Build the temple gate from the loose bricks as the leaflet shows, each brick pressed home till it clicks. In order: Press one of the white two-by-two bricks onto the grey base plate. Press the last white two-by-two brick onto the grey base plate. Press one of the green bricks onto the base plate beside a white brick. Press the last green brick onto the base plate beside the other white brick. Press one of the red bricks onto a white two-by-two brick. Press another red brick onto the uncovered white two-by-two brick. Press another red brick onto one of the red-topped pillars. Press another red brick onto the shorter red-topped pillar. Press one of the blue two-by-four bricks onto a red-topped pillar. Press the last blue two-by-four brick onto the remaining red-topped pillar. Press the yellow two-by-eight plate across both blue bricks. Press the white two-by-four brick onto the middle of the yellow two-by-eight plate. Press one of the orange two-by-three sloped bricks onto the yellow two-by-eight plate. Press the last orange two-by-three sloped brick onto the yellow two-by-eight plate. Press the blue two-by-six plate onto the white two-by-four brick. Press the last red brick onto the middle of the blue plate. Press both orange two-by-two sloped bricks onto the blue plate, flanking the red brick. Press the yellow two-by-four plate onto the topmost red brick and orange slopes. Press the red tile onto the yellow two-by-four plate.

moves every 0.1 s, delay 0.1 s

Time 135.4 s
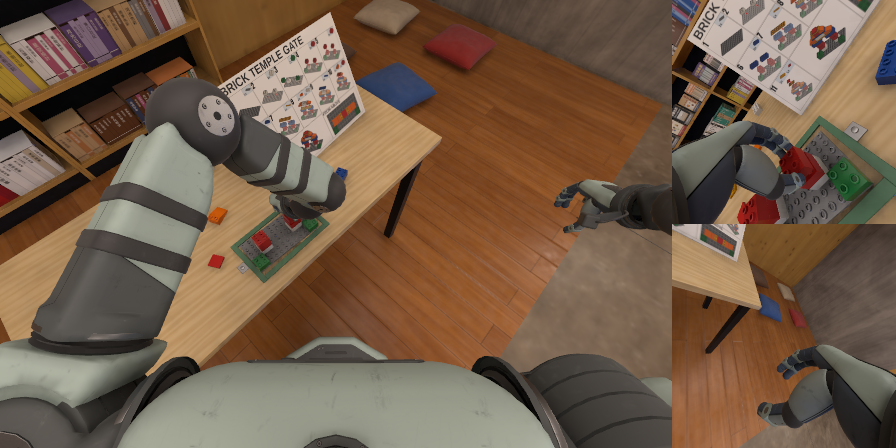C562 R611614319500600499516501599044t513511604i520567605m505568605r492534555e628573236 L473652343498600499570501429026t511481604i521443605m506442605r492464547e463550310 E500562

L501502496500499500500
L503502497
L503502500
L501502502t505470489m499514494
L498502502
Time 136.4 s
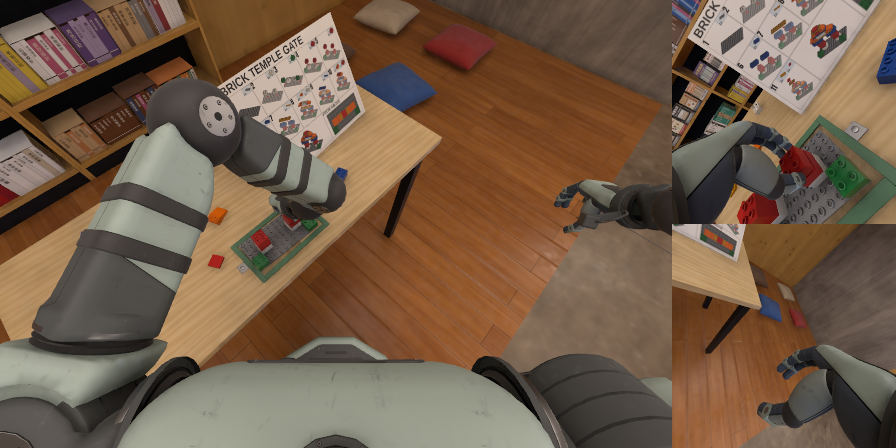C562 R611614319500600499516501599044t513511604i520567605m505568605r492534555e628573236 L473652342498600500571501429026t512481604i521443605m505442605r492464547e464550310 E500562

L500506499
L500508498
L500509498
L500509498
L500509498
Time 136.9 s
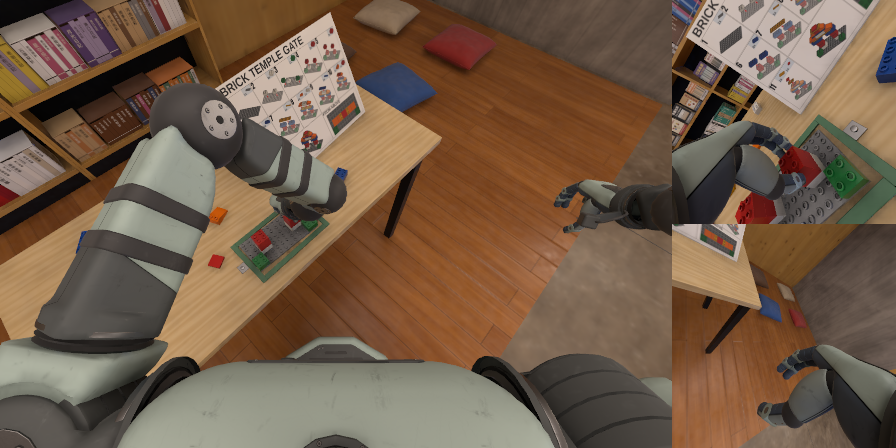C561 R611614319500600499516501599044t513511604i520567605m505568605r492534555e628573236 L473654343497600500571502429025t512481604i521443605m505442604r492464547e463552310 E500562

L500510498
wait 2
L500507498
L500505498
L500505498
hold
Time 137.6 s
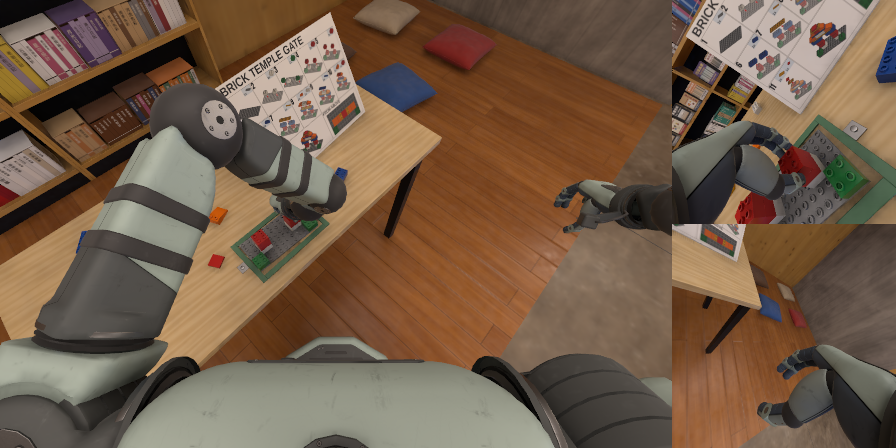C561 R611614319500600499516501599044t513511604i520567605m505568605r492534555e628573236 L473654343498600500571502429025t512481604i521443605m505442604r492464547e463552310 E500562

hold
L500504498t502484496i499508498m500507498
L500503498t500501500i500501500m500501500
L500502498i500499500m500499500
hold
L500501498t500500499i500499500m500499500
L499499499t500501500i500499500
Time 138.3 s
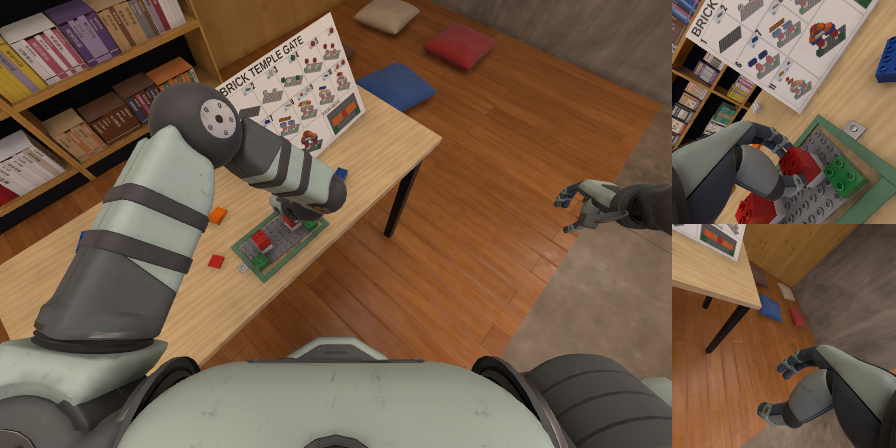C562 R611614319500600499516501599044t513511604i520567605m505568605r492534555e628573236 L473653342498600499571501429030t511483604i521441605m506440605r492464547e463551310 E500562

L495490499t500505500i500495500m500496500
L489483498t501508500i499491500m500491500r500501504
L473483496500498500500t501506500i499493500m500492500
L456489494500496500500t501503500m500496500r500501505
L447496494500492499500r500501504
